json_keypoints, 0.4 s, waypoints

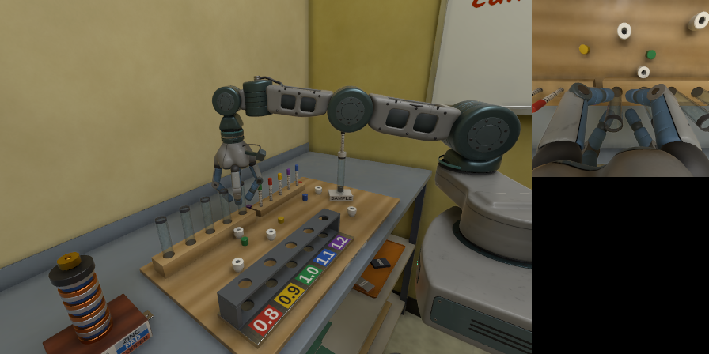R 632 95 105, 0 0 -100, 73 68 0, 34, tips 0 -28 157, 25 0 157, 0 25 157, -27 0 157. Base. Camera 131 575 424, 59 -72 -36, -78 -62 -6
{"arm": {"points": [632.0, 94.3, 224.6, 612.5, 76.4, 104.5, 651.6, 113.1, 104.7], "thumb": [0.0, -27.6, 157.1], "index": [25.0, 0.0, 157.2], "middle": [0.0, 25.1, 157.1], "ring": [-27.1, 0.0, 157.1]}, "base": [0.0, 0.0, 0.000]}

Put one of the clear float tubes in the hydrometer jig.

{"arm": {"points": [632.1, 94.1, 224.6, 614.5, 78.2, 104.5, 649.6, 111.0, 104.6], "thumb": [0.0, -28.1, 157.6], "index": [19.2, 0.0, 157.3], "middle": [0.0, 19.8, 157.2], "ring": [-28.2, 0.0, 157.5]}, "base": [-0.1, 0.0, 0.000]}
